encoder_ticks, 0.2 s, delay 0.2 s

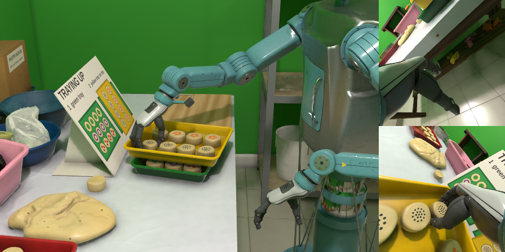R joints 63 -2 -48 57 27 -63 16, 641 20 843, 0 0 -100, 90 44 0, 44, tips 15 16 124, 21 75 125, 4 75 126. L joints -31 28 -14 129 -9 -52 36, 275 240 695, 0 0 -100, -100 0 0, 96, tips 15 12 123, 21 -106 124, 4 -106 125. Torso joints 278. Base. Camera 560 1309 1449, -3 -92 -39, -100 4 -1
2768,2022,1504,2692,2355,1331,2227,44,15,16,124,21,75,125,4,75,126,1701,2367,1892,3517,1947,1459,2455,96,15,12,123,21,-106,124,4,-106,125,278,0,0,2048

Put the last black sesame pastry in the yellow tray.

2769,2022,1504,2693,2355,1330,2227,64,15,6,124,21,86,125,4,87,126,1701,2367,1892,3517,1947,1459,2455,96,15,12,123,21,-106,124,4,-106,125,278,0,0,2048
